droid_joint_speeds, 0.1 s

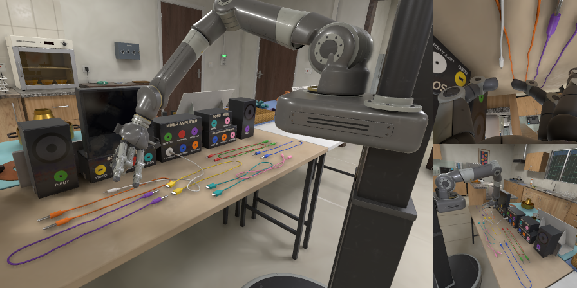R joints 17 66 38 97 -19 15 -145, 648 247 74, 16 50 -85, -89 44 9, 24, tips 0 -25 158, 30 124 157, 0 23 160, -30 125 157. Torso joints 867. Base. Camera -7 718 437, 47 -82 -32, -86 -51 4

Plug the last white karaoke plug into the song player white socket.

[-0.17, 0.03, -0.12, -0.12, -0.01, 0.04, 0.06, 0.84, 0.000, 0.000, 0.000, 0.000, 0.000, 0.000, 0.000, 0.000, 0.000, 0.000, 0.000, 0.000, 0.001, 0.000, 0.000, 0.00]
